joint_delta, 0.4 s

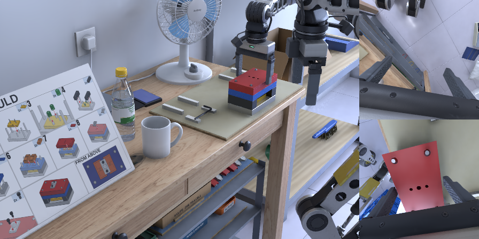R joints 94 70 -97 125 -90 87 5, 352 -273 108, 0 0 -100, 76 -65 0, 98. L joints -24 131 46 119 129 -84 52, 339 219 282, 0 0 -100, 0 100 0, 110. Torso joints 332. Base. Camera 668 1279 754, -5 -89 -46, -100 5 0

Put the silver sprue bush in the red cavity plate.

R530620538508536559389500 B500500500
